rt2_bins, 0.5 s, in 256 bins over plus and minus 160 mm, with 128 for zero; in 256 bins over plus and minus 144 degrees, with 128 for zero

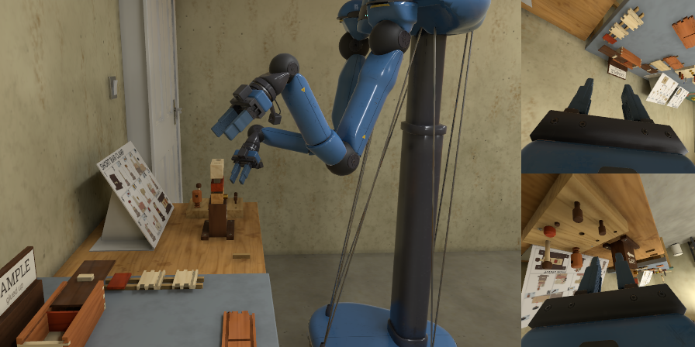R 520 -120 122, 35 65 -68, -88 47 0, 28. L 543 484 387, 66 39 -64, -50 87 1, 52. Base. Camera 499 1584 540, -4 -97 -23, -100 4 0

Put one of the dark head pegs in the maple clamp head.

0 126 119 113 128 128 127 180 128 128 128 128 128 128 115 128 128 128
